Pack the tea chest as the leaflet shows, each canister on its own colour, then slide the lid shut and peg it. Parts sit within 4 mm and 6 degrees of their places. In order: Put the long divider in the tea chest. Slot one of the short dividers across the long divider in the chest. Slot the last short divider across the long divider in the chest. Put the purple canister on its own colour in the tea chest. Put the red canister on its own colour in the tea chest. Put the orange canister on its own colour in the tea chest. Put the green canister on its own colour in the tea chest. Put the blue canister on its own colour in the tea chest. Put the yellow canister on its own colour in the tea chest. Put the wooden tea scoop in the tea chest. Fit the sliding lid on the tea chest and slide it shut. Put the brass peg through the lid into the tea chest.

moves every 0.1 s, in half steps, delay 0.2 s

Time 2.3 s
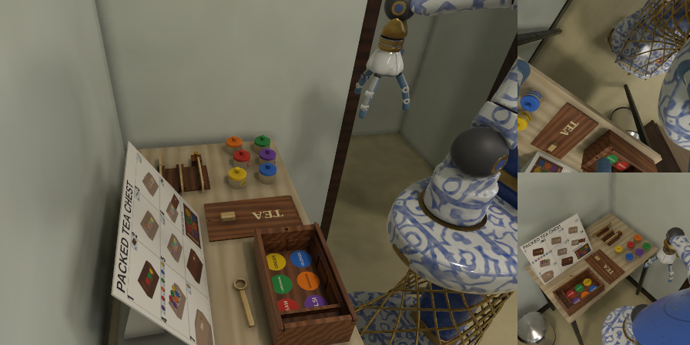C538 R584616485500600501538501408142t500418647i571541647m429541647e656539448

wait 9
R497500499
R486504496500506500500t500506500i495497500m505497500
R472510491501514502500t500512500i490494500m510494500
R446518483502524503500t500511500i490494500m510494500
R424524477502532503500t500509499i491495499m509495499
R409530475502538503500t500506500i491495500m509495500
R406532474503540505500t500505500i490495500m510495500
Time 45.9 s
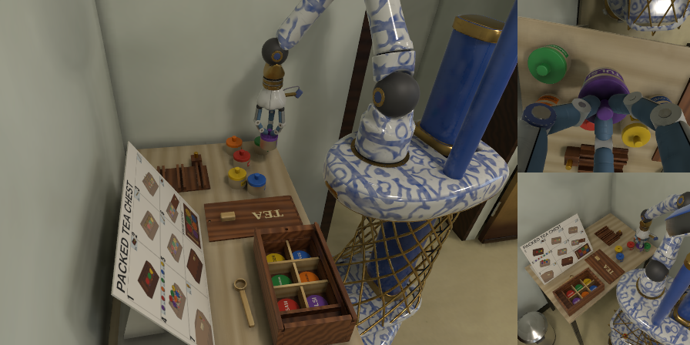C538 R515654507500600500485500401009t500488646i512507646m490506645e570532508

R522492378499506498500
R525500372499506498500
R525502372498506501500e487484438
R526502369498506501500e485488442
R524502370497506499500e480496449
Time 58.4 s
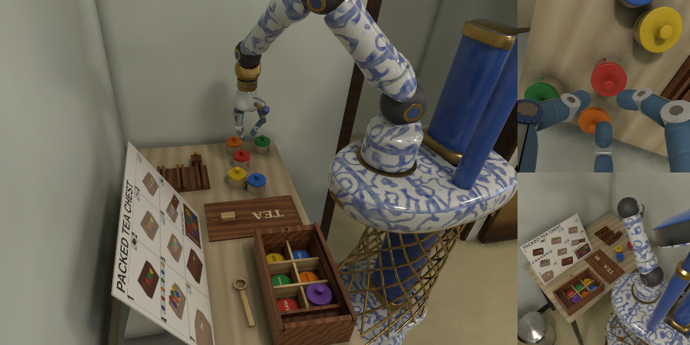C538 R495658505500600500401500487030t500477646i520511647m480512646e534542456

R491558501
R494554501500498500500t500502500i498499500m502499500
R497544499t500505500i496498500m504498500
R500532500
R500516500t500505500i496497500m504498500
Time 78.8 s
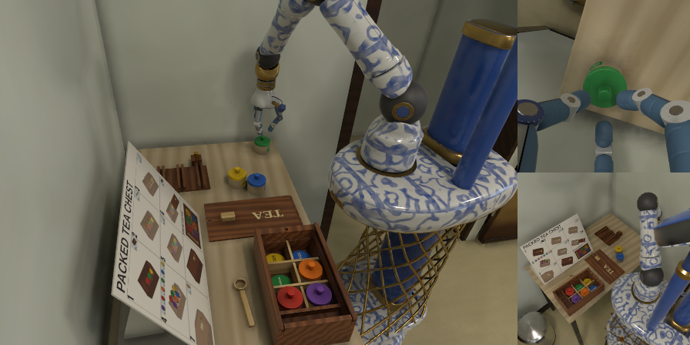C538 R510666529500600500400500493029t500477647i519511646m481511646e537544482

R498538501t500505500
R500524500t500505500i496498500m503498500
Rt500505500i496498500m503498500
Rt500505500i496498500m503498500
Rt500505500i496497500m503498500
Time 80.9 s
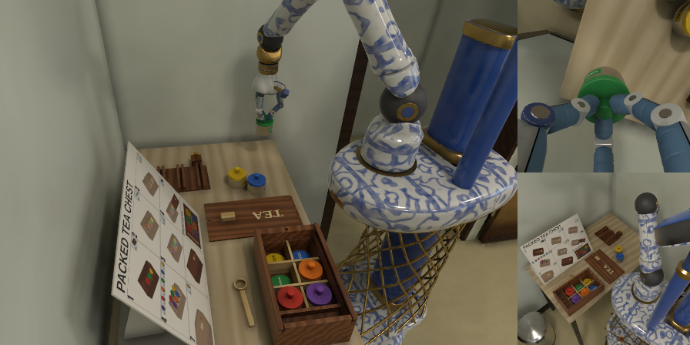C538 R510648516499600500400499493009t500487646i512507646m491505646e548532468

R510500367
R510500367500498500500
R509500369500498500500
R511500368497496499500
R511500368497496499500
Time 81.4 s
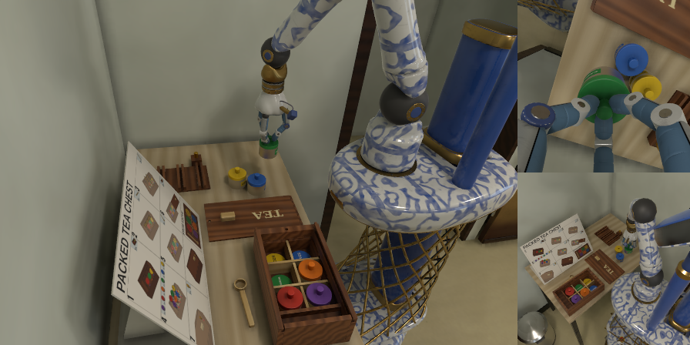C538 R513648481499600501401500490009t500487646i512507646m491505645e561525454

R508500368
R508500368499498498500
R508498368497496499500
R508498368
R508500368498496501500e506512448
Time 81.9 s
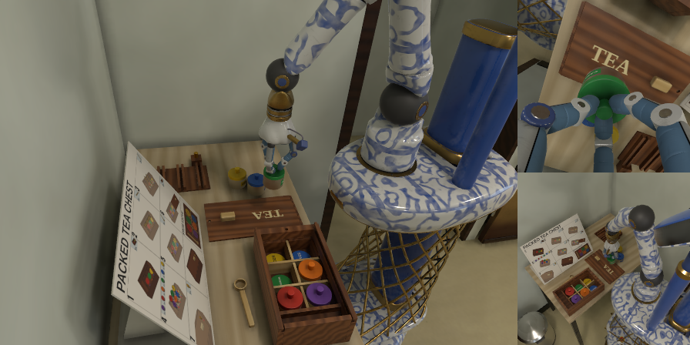C538 R516648446500600501401500487009t500487646i512507646m491505645e568523445

R506502367
R507500366497498499500
R508500370497498499500
R507504380497496499500i481486487m517488488
R505508393
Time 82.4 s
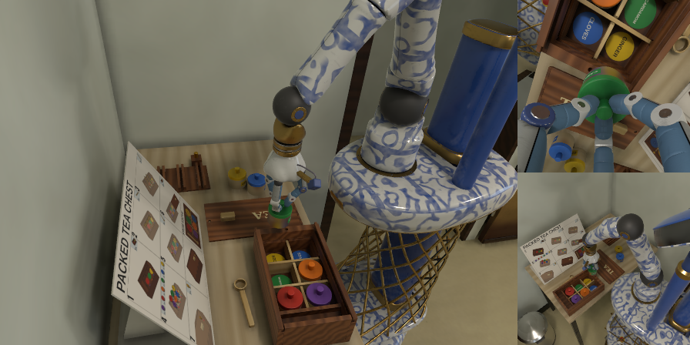C538 R519648410500600501401500484009t500487646i512507646m491505645e570526431

R502514425
R502516455498498501500
R501510481
hold
R498500501
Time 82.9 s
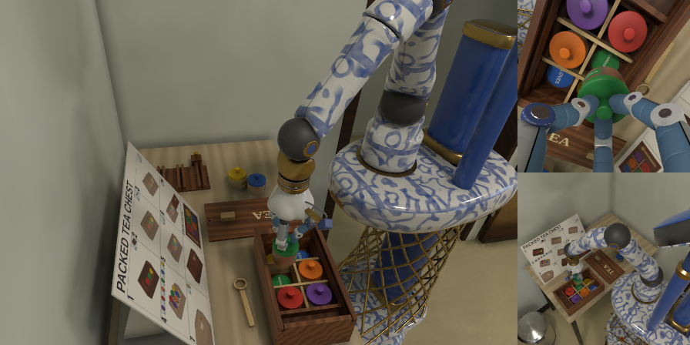C538 R521650386500600501402500482009t500487646i512507646m490505645e569532419

hold
hold
R500510504497502499500
R500522507495502499500
R500540507
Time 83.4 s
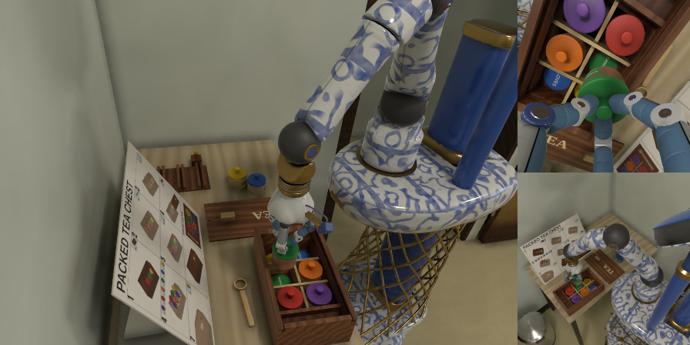C538 R521651386500600500402500482009t500487646i512507646m490505645e569532419

R500554504
R500552500
R500544500i482485487
R501540502
R499540503
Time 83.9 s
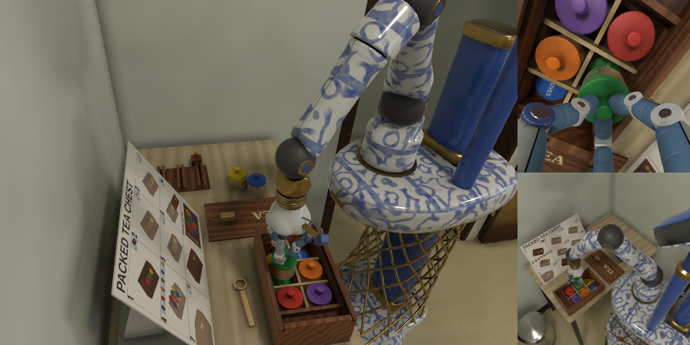C538 R521662386501600498401500483009t500487646i512507646m490505645e564537415

R500536500
R500528500t500513494i486489491m513491492
R500516500t500504498i495496497m504497497
Rt500499500i501500500m499500500
Rt500499500i501501500m499501500
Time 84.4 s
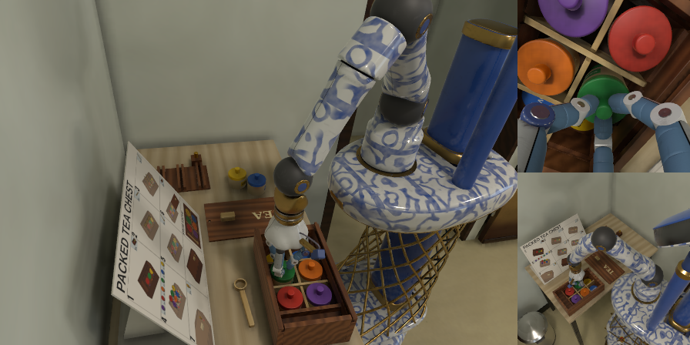C538 R521672387501600498402500483009t500486646i513506646m491505645e558542411

Rt500499500i501501500m499501500
Rt500498499i502501499m498501499
Rt500497499
Ri502501500m498501500
Rm496502501
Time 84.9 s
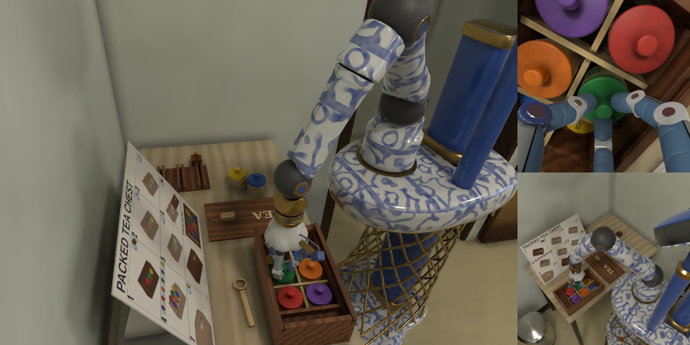C538 R521673386501600498402500483015t500484646i515508646m488506646e558542411

Rt500499501m496503501
hold
hold
R501484502t500496500i503503500m496503500
R500466504500498500500
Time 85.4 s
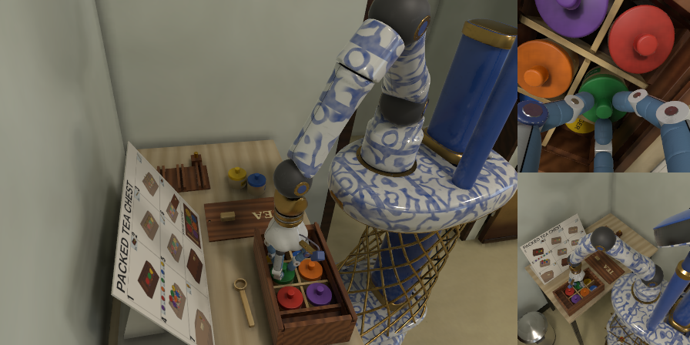C538 R521673386501600498402500483022t500481647i516509646m484509646e558542411

R498456520500492500500
R492458542500484500500m499501501
R488472574502472499500
R482488601502462499500e486478555
R481498618500456500500e476482562
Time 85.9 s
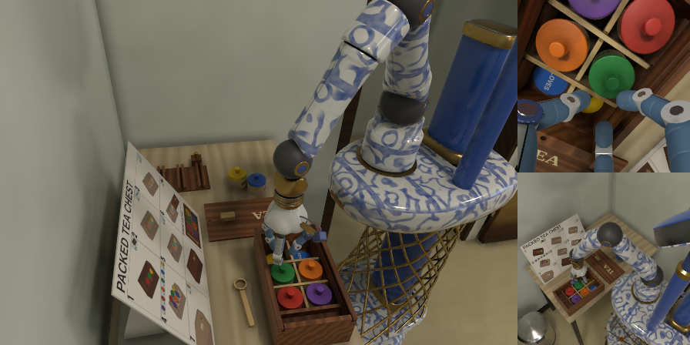C538 R520664393500600497403500474030t500477646i519512646m480512646e561537417

R481500629500452500500
R480498632502450499500
R479498630503448501500
R479500630503448501500
R478500633502450499500
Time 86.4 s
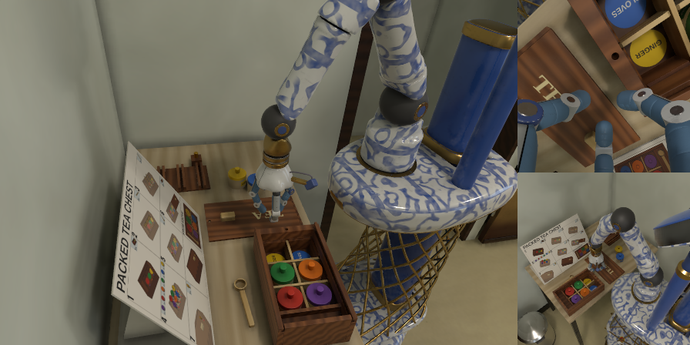C538 R515663422501600498420499440030t500477646i519512646m480512647e555531435

R477500631502450499500
R478500629501450502500
R481502618501454502500
R483506602501462502500
R488512567503474501500
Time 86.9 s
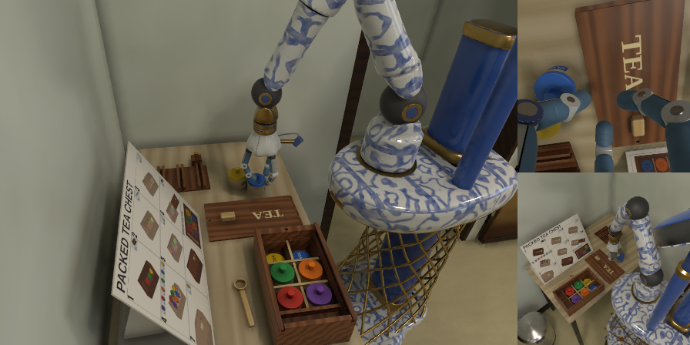C538 R508663461500600499459499409030t500477646i519512646m480512647e549531456

R493516536503484501500
R497512515
hold
hold
hold
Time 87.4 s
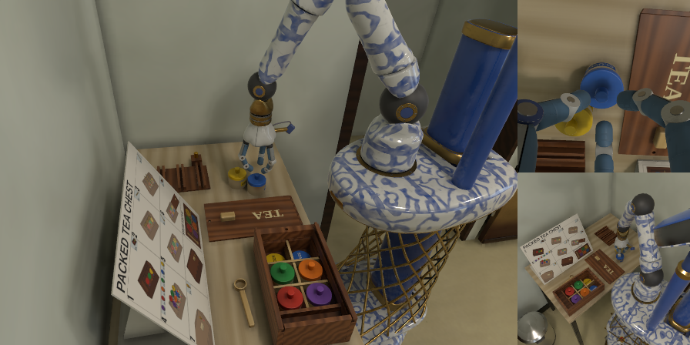C538 R506666474500600500476500403030t500477646i519512646m480512647e546533466

R498518501
R495536503t500502500i499499500m503498499
R495544503t500505500i497498500m505497499
R498538501
R500522500t500505500i497498500m504497500
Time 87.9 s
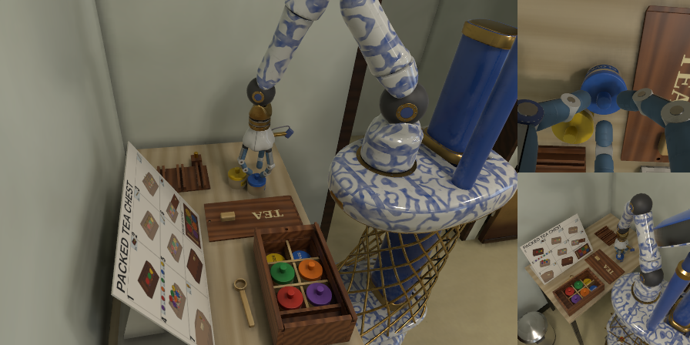C538 R505671475500600500476500403028t500478646i519511646m481511647e542536466

Rt500505500i497498500m503498500
R500500500t500504500i497498500m503498500
Rt500505500i497498500m504498500
Rt500504500i497498500
Rt500502500i501500500m503498500
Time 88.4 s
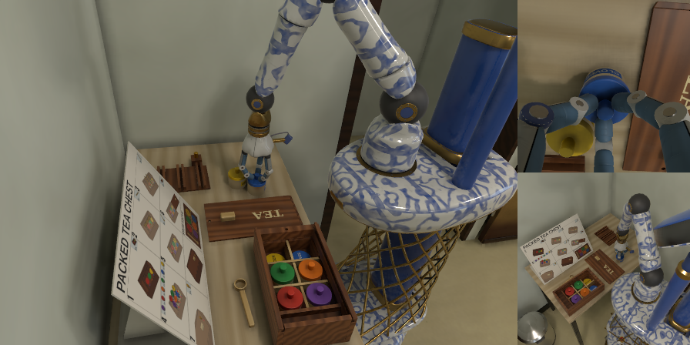C538 R505675475500600500476500403015t500485646i515509646m487508646e538539467

Rt500503498i495497498m504497498
Rt500510494i487492492m512493492
R502498499t500516491i479488487m519489487
R500484500t500514493i482490489m516491489
R500464500t500513493i483490490e526478489
R500434500m516491489e549462485
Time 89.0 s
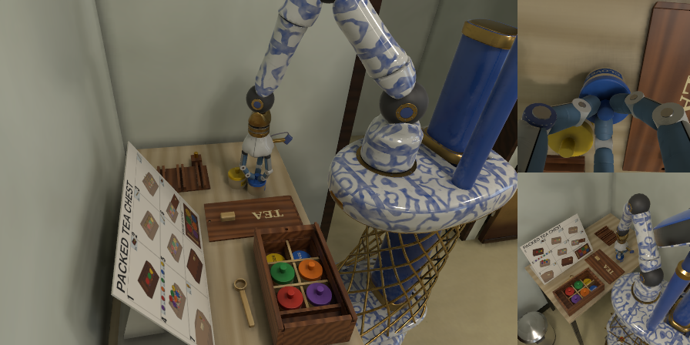C538 R505675475500600500476500403010t500488646i513508646m490506646e538539467

R500408496t500514492i482489488m518490488e571450482
R506402483498502501500t500515491i480488487m519490487e579450477
R514412464499504498500e578458475
R526436434499508498500t500515492e569468471
R539462408499510498500
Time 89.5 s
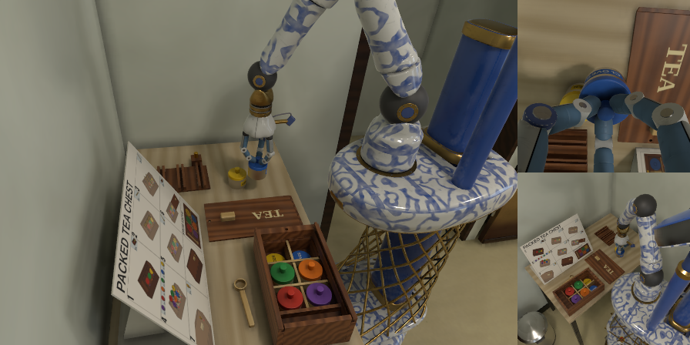C538 R506657473499600500475500403009t500488646i513508646m490506645e553529463

R547482389499512498500
R550494380500514500500
R553498376500514500500
R555500375499514498500
R555500375499514498500
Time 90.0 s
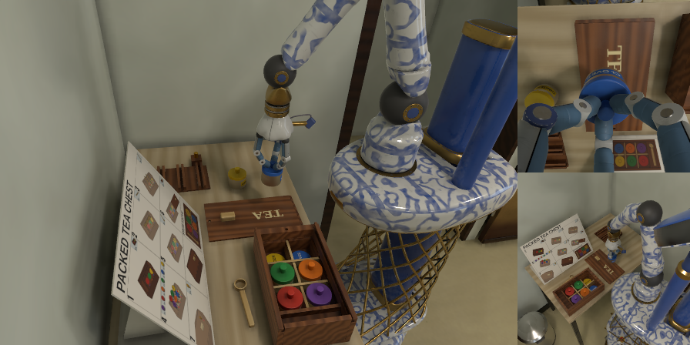C538 R516647449499600500466500406009t500488646i513508646m490506645e568523455

R551500377499514498500
R547502387499514498500
R541508400497512499500
R529514427497508499500
R518516455
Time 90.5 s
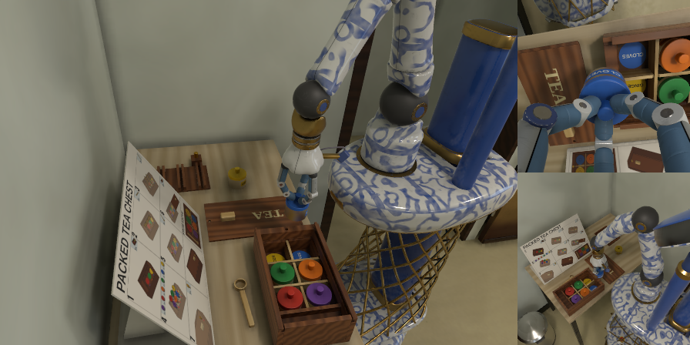C538 R530647417500600501454501411009t500488646i513508646m490506645e572522446

R507512480497502499500
hold
hold
hold
R499510503501496497500
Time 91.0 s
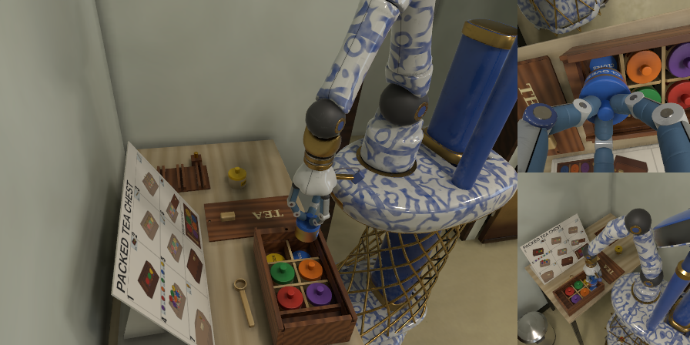C538 R534650405500600500450500413009t500488646i513508646m490506645e570524441

R496524505500492496500
R496544505
R499556503
R501556502
R500548500
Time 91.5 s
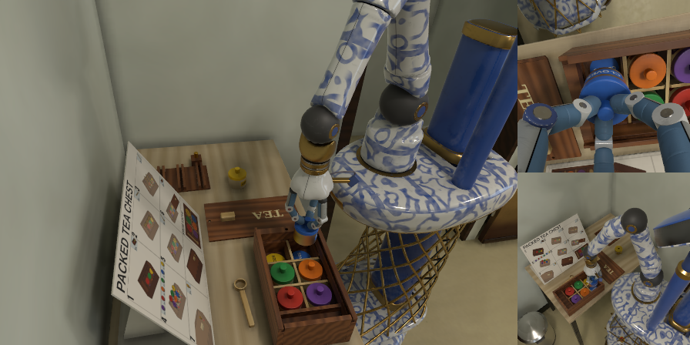C538 R534655406502600500453501412009t500488646i513508646m490506645e565526439

R500542500
R500540500
R500538500
R499532503501500502500t500511494i485490491m515493491
R499516503t500504498i495497497m505497497
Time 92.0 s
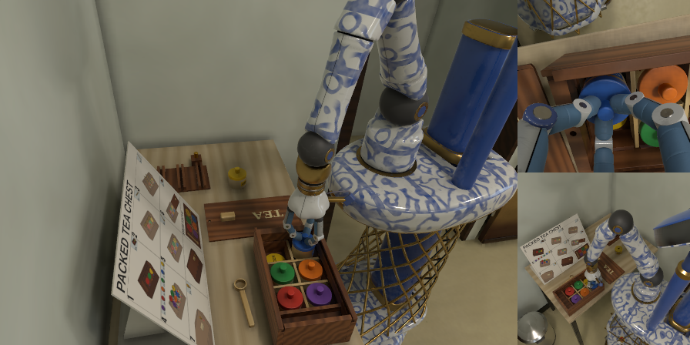C538 R534669406502600500453501412009t500488646i513508646m490506645e555532431

R500504500t500499500i501500500m499500500
Rt500499500i501501500m499501500
Rt500498500i501501500m499501500
Rt500498500i502501500m498501500
Rt500497500m498501500
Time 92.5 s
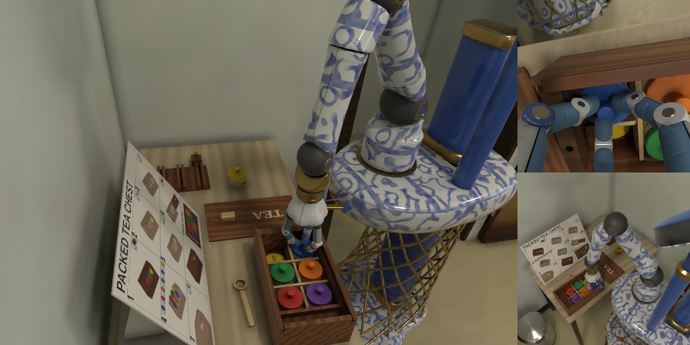C538 R534673406502600500453501412013t500486646i514509646m488507646e553535428

Rt500498500
Rt500497500m498501500
Rm497501500
Rt500498500
Rm498501501
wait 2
R500484500t500496500i504502500m496503500
R499468503m495503500
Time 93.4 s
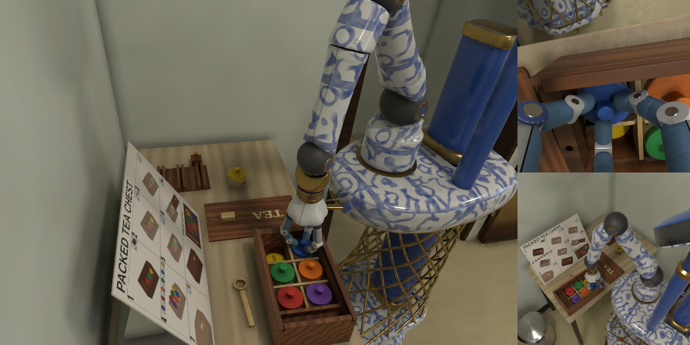C538 R534673406502600500453501412021t500481646i516510646m484509646e553535428

R493456516500494500500m497502500
R481456532499488498500
R465470560499482498500
R452488584500474500500
R443498601500468500500
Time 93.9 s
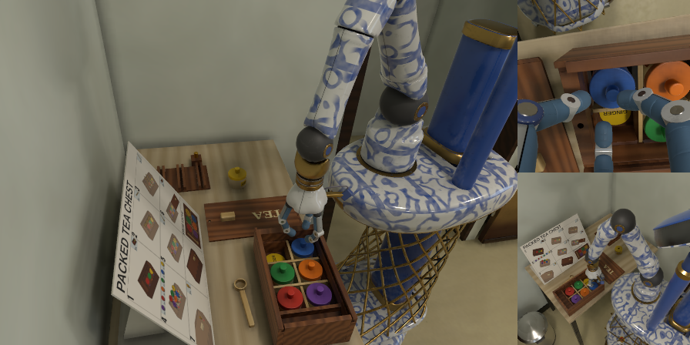C538 R533666408501600500456501410030t500477646i520512646m480511646e557530435

R436500609500464500500
R434500613498464501500
R434500613499464503500
R434500613501464502500
R432500614501464502500
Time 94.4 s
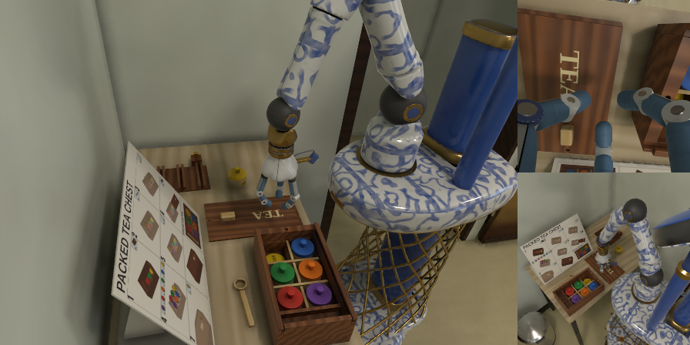C538 R516663436502600499485500401030t500477646i520512646m480512646e551530453

R432500614501462502500
R434502613499462503500
R441502602499468503500
R449506588501472502500
R464512558501480502500
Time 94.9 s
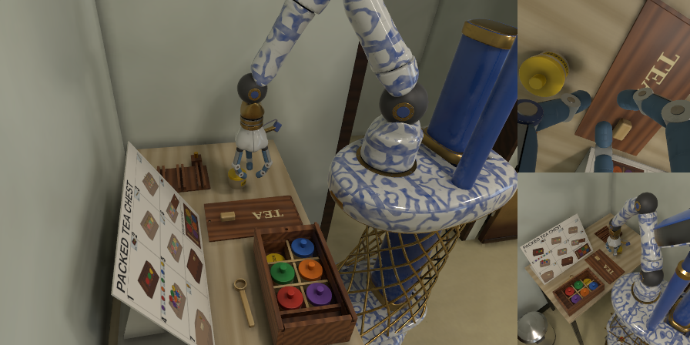C538 R498663467501600499519499402030t500477646i520512646m480512646e545535473

R481518532501490502500
R493512511
hold
hold
R500500500
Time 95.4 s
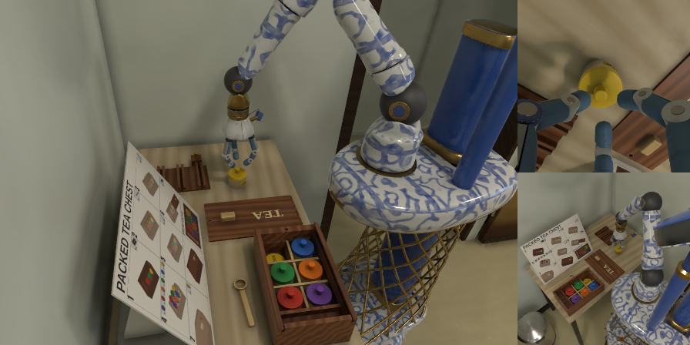C538 R491666481501600499533499406030t500477646i520512646m480512646e541541482

R498504501
R497518502501498502500
R497532502t500502500i498499500m502499500
R499540503t500504500i496498500m504498500
R498536501
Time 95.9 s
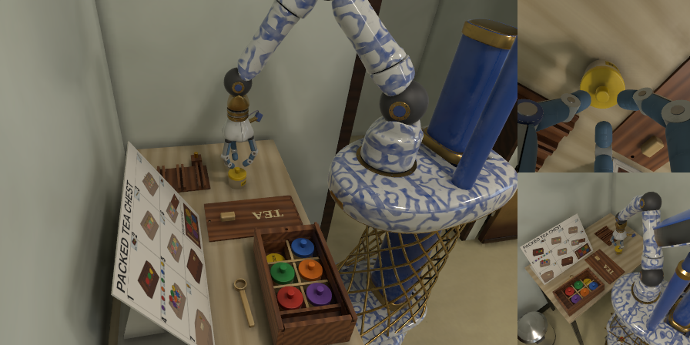C538 R490668481500600500534500406030t500477646i520512646m480512646e540542482

R500522500t500504500i496498500m504498500
Rt500504500i496498500m504498500
Ri496498500m504498500
Rt500504500i496498500m504498500
Rt500504500i496498500m504498500
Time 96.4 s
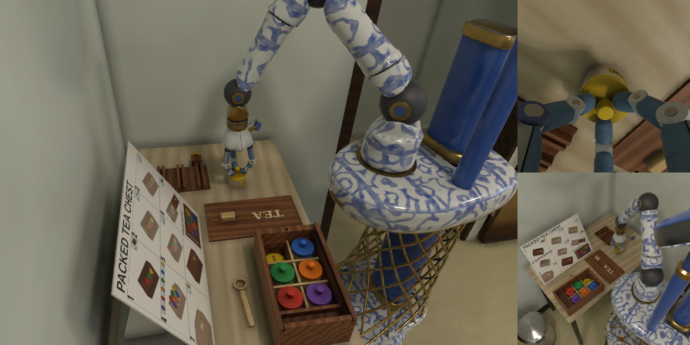C538 R490675481499600500534500406019t500483646i515509646m485509646e536546483

Ri501500500m504498500
Rt500499500i500499500m500499500
Rt500506497i492494495m507495495
R500500500t500512494i483490490m515491491
R500486500t500517491i478487486m520489487
R498464501t500513493i482490489m516491490
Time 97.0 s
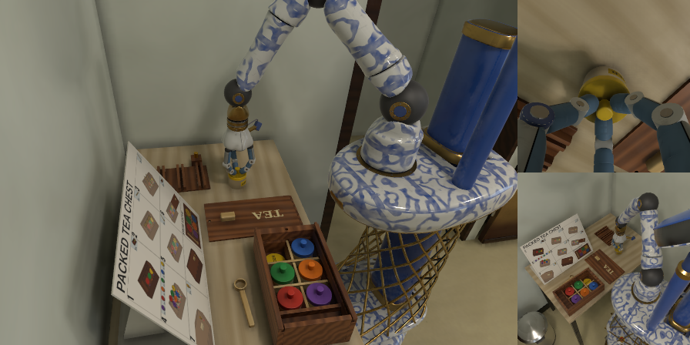C538 R490675482500600500534500406011t500486646i513508646m489506646e536546483

R500432500t500510495i486491492m513493493
R499406498t500511494i485491491m514492492
R503396489t500513493i483489489m516491490
R507400473499496498500t500515492i481488488m518490488
R517422446499492498500i480488486m519490487
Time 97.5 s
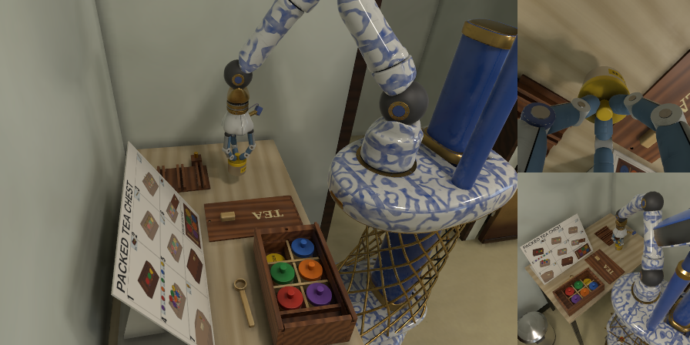C538 R490662482499600501534501406010t500487646i512508646m489506646e544538482

R526448422500490500500i480488487
R535476398500486500500
R542492381499484498500
R545498374499484498500
R546498373499484498500
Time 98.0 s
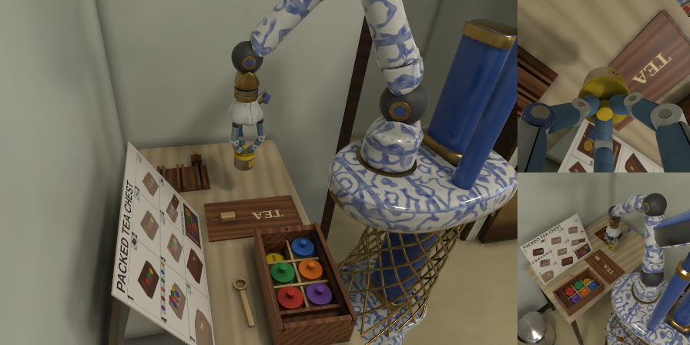C538 R496644462499600501542501409010t500487646i512507646m490506645e556528472

R545500374499482498500
R544500373497482499500
R544500373498482501500
R543500375500484500500
R538510387499486498500
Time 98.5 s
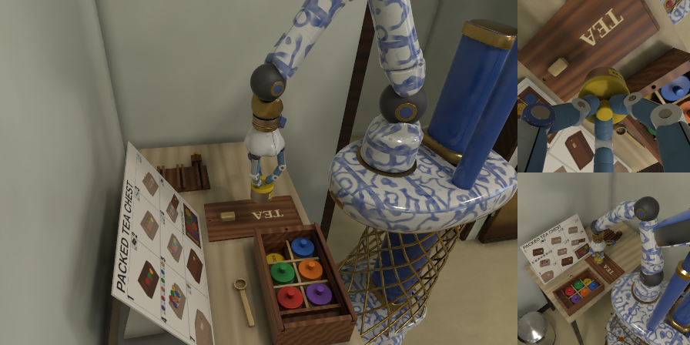C538 R508644428499600501556501417009t500487646i512507646m490506645e559526460

R532518405497488499500
R523526440497492499500
R512528470497496499500
R503518489
R499506498500498500500t500516491i481487487m518490488
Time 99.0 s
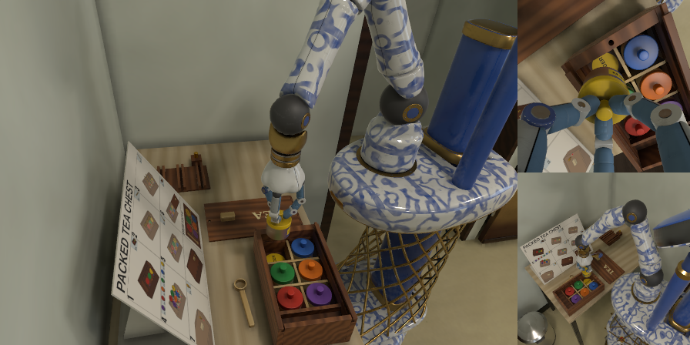C538 R517648403499600500564501424009t500487646i512507646m490506645e554529449

hold
hold
R500512500501500502500
R501526502503500501500
R501544502504500500500
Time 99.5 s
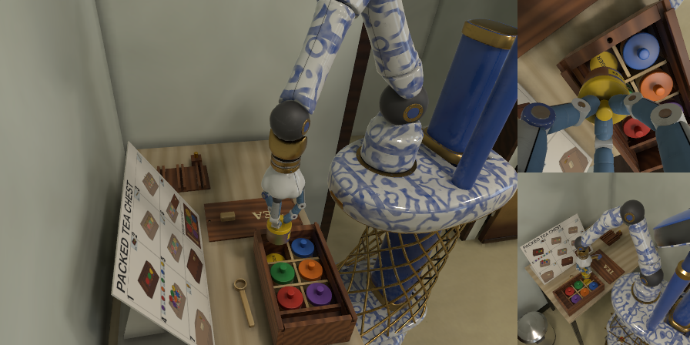C538 R517650403499600500565501424009t500487646i512507646m490506645e552530448

R499556503
R500554500
R500546500
R501542502
R501540502
